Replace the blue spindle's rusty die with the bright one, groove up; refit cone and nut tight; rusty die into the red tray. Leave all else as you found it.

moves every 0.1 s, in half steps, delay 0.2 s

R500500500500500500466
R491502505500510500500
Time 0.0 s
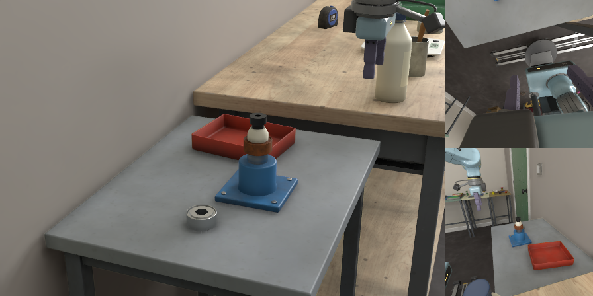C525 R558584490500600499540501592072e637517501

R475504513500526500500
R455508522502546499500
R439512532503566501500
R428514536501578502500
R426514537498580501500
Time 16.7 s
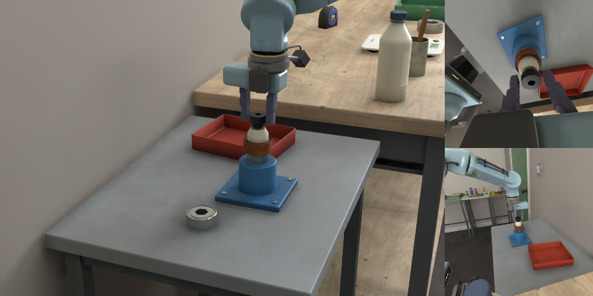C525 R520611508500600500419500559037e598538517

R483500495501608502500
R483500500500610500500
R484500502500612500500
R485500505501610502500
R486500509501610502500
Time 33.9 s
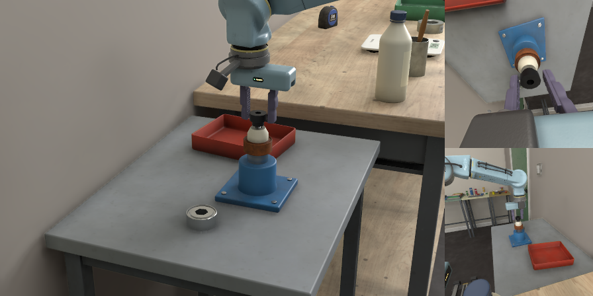C525 R512610513500600500585500448037e591543497

R515500505500610500500
R513500502500592500500
R512500498500570500500
R505500496501540502500
R502500499501514502500
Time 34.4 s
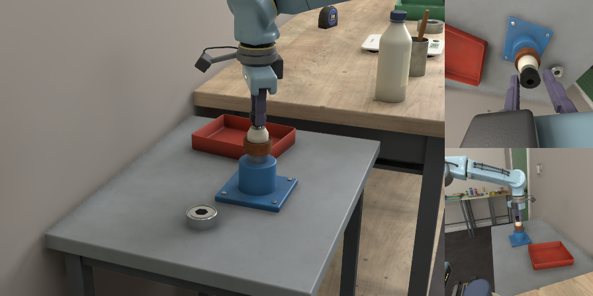C525 R516610515500600500496500400037e592543488

hold
hold
R499500498500500500488
R499500496500496500500
R497500497499476498500
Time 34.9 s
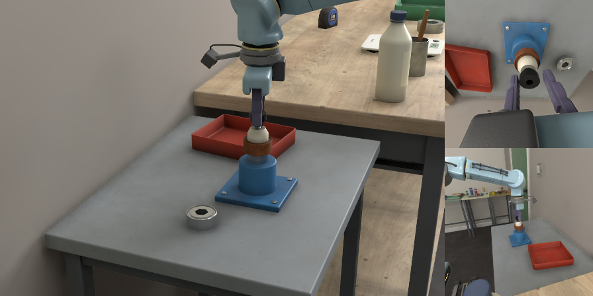C525 R517610515500600500484500401036e592543487

R493500498499452498500
R490502497500424500500
R488502496500402500494
R489502493499392498500
R490502491501392497500
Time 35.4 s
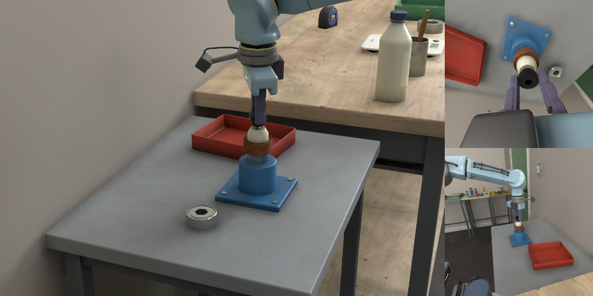C525 R515610514500600500528500404029e592543492

R492502488501392497500
R493502487499392498500
R497502486499392498500
R499502485501392497500
R502502487501394497500
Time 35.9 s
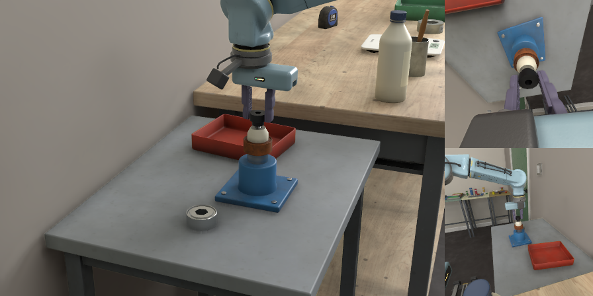C525 R513610512500600500597500475028e592542499

R504502486499392498500
R506502487499392498500
R509502488501392497500
R512504492501392497500
R513504493501392496500
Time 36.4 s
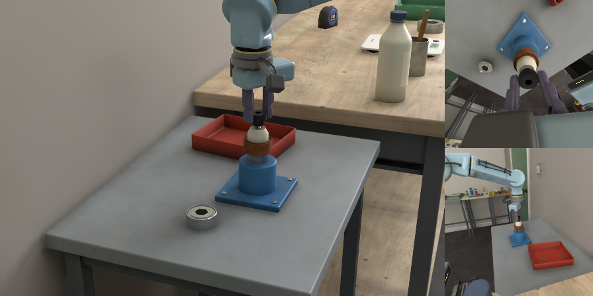C525 R513609509499600500579501562028e593541504

R513504495501394496500
R513504500501394497500
R513504502501392497500
R512502504499396498500
R510502505499414498500
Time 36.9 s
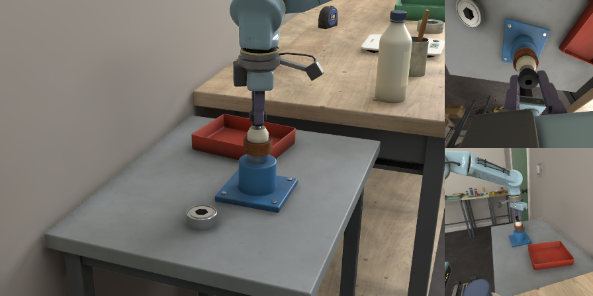C525 R516609507500600500487500599028e596539510

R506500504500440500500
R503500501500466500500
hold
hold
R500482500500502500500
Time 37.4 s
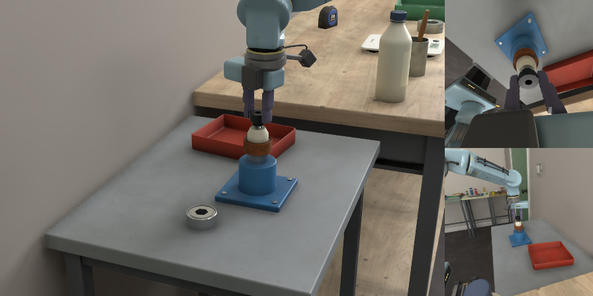C525 R519609508500600500427500568028e597538515

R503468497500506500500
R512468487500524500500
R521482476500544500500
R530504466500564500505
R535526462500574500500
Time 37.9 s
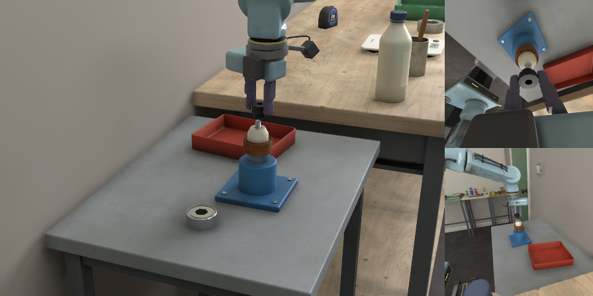C525 R520604507500600500433500574029e599536514

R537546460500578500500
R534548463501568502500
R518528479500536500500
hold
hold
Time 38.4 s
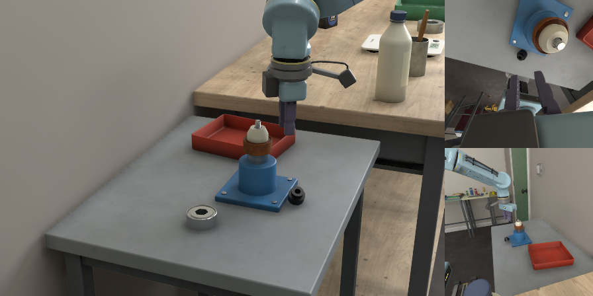C525 R529613496500600500494500600024e605532505

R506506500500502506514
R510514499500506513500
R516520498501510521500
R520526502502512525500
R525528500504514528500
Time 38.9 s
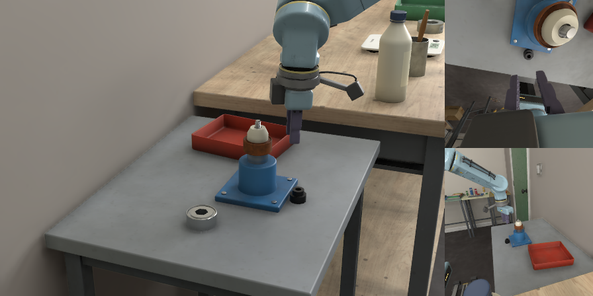C525 R531614496496600500498500600032e607530505

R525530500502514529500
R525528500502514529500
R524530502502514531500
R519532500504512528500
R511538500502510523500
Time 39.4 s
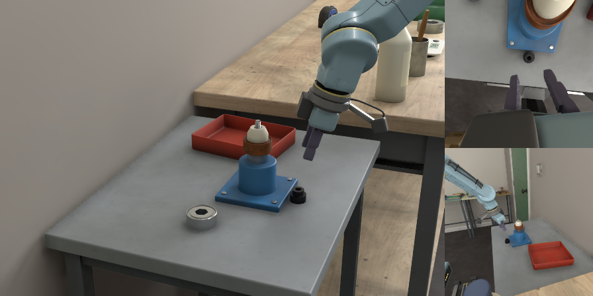C525 R537622497471595505511499599038e617525502

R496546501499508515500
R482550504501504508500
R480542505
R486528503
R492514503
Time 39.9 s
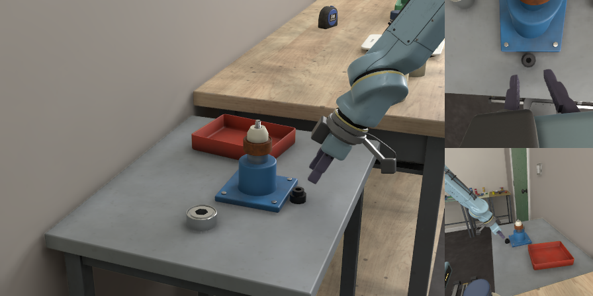C525 R537635497454588509519500598038e612528491

hold
hold
R495512504
R489522506
R489524506
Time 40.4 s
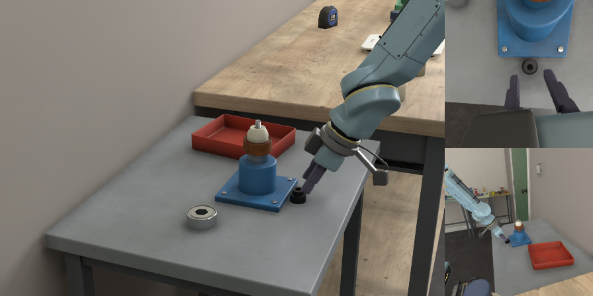C525 R536638498454588509520500598038e610529490

R491520505
R493516505
R495512504
R497506503
R497502503
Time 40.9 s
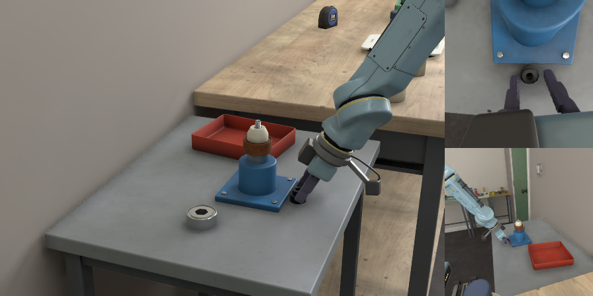C525 R533644499454588509520500598038e605533490

hold
R500500500
R500500500500500500486
hold
hold
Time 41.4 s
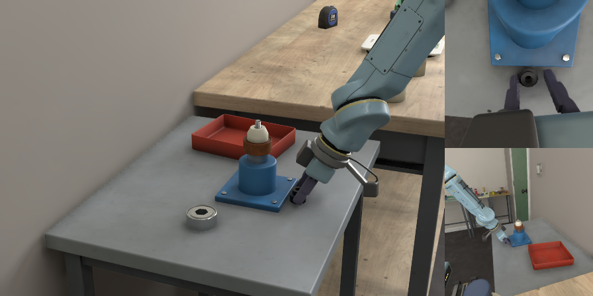C525 R533644500454588509520500598035e604533490

hold
hold
R500500500500500500494
hold
hold
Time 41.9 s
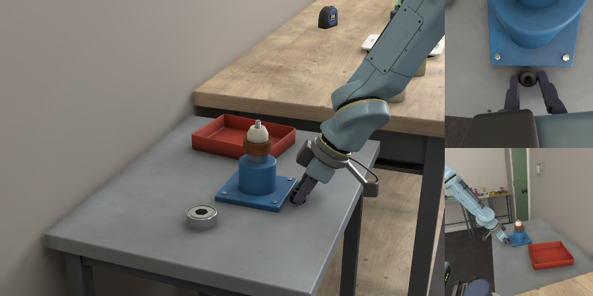C525 R533644500454588509520500598028e604533490

R503480497
R505464490499498498500
R507466483499496490500
R503480478500490481500
R503488473499486473500
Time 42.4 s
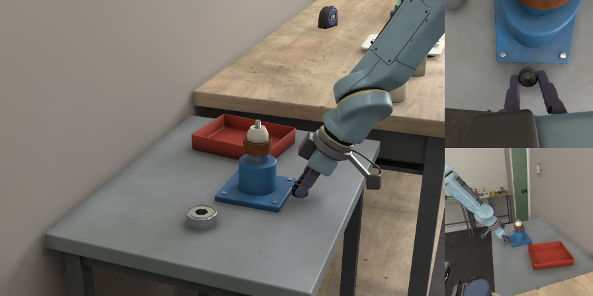C525 R534639498455589509519500598028e607531491

R506492468498484469500
R505496466497484467500
R504498465497482467500
R505496466497482467500
R506496468499482466500
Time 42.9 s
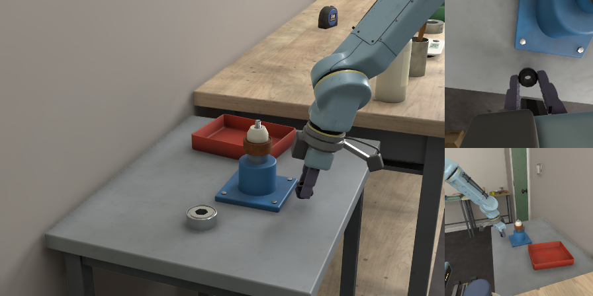C525 R535636489483599502503498600028e603532503

R505496473501482466500
R503498478503484467500
R502500482505484466500
R504502486508482468500
R502500489508482468500
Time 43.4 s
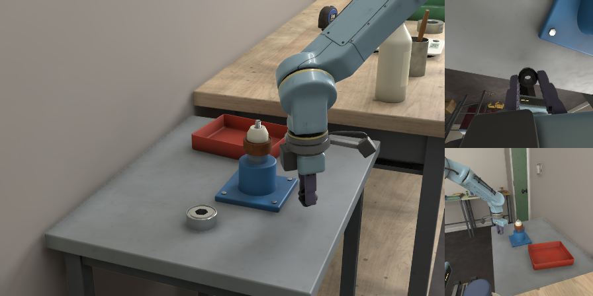C525 R536635482511599502487499599028e596538503

R502500489508482468500
R502500489508482468500
R502500489508482470500
R502500489510484469500
R501500491512484468500
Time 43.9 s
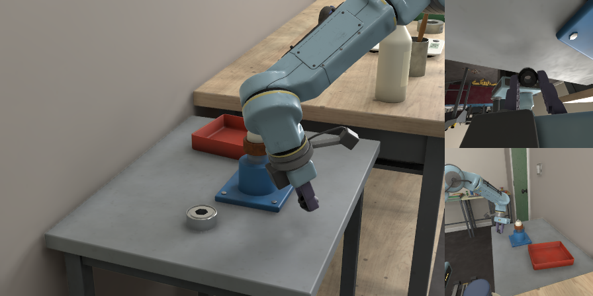C525 R537635479541590515468499595028e583551496

R502502495515484469500
R504504499515484469500
R504504499517484471500
R502504499517484471500
R502502499517484471500
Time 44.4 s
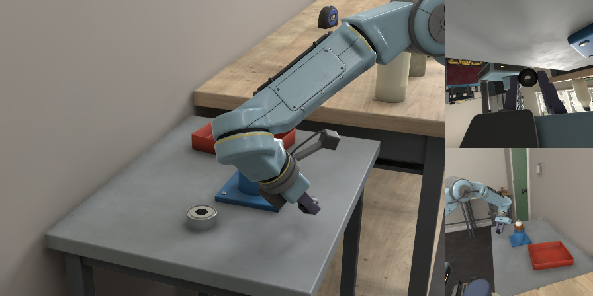C525 R537636478561572534453498588028e575565486

R500502500517484469500
R501504497514486474500
R501510497510490480500
R502516499506494487500
R500522500
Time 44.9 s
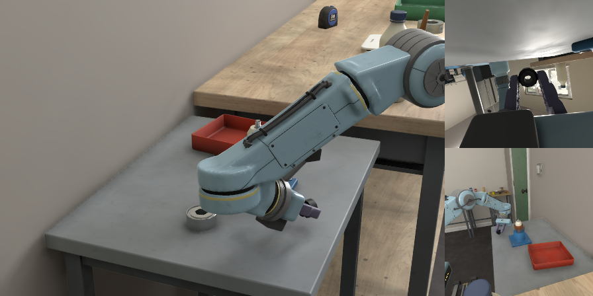C525 R537637477570551550442499581028e573576475

R500514500501498497500
hold
hold
hold
R501500502
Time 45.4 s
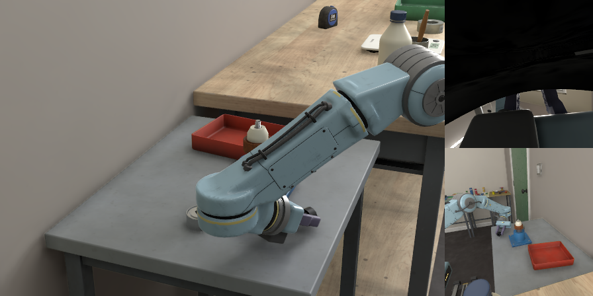C525 R537641477571547553440500580028e572582471

R500504500
R500508500
R500510500
R500508500
R500508500
R500500500
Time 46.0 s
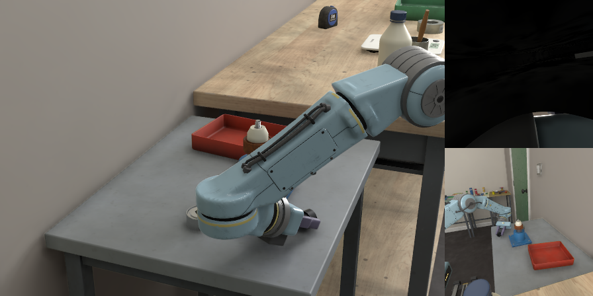C525 R537642477571547553440500580028e571582472

hold
hold
hold
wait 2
R500500500500500500513
hold
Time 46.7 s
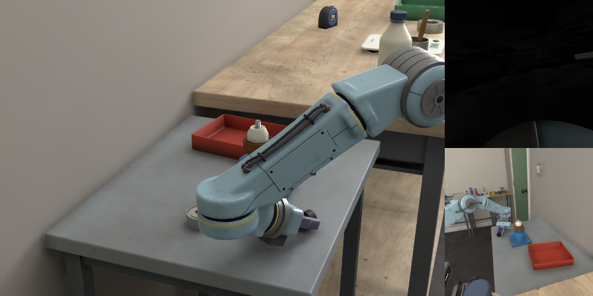C525 R537642477571547553440500580028e571582472

hold
hold
hold
hold
R502500499496500506500
R502500499491500512500
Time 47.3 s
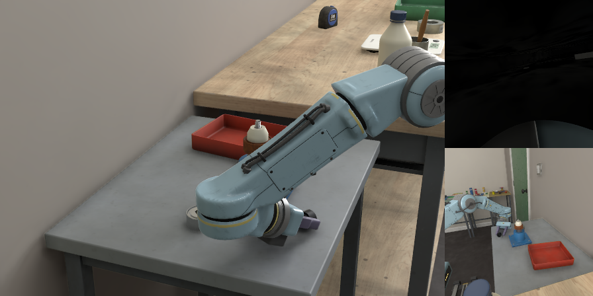C525 R537642477571547553440500580042e571582472

R503500501486500520500
R504502499481500526500
R504498499478500529500
R503498497478500529500
R501500497478500529500
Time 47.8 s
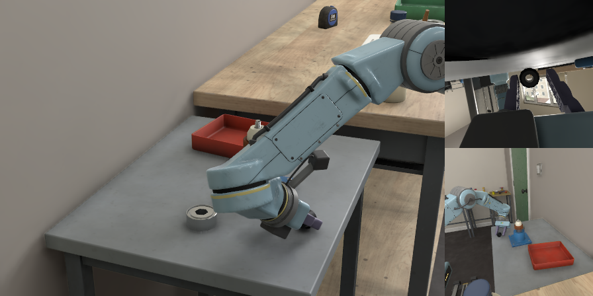C525 R538642477562564546440500580042e572573480

R500500500476500529500
R500500500478500529500
R499500498478500529500
R497502499478500529500
R498500501478500529500
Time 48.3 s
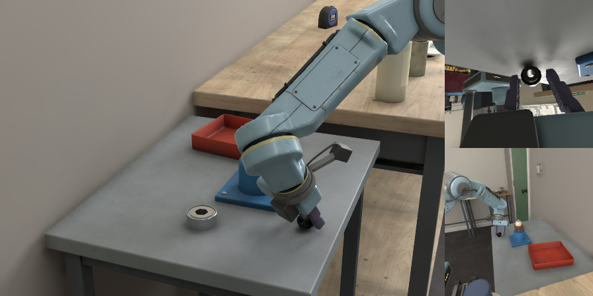C525 R539642476539587529440500580042e580555495

R498500501478500529500
R497500499478500529500
R497502499478500529500e530466544
R499500498477500531500
R500500500476500529500
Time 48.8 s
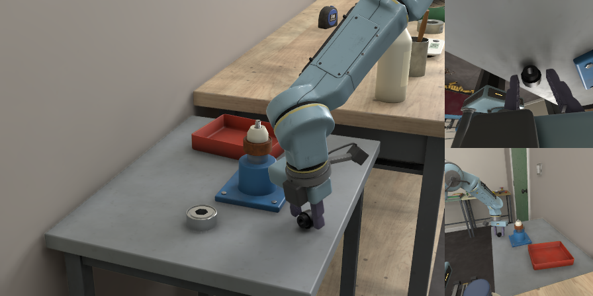C525 R538642476514599510440500580042e588545506

R499500498478500529500
R496500499478500529500
R498500501478500529500
R498500501478500529500
R499500498480498528500
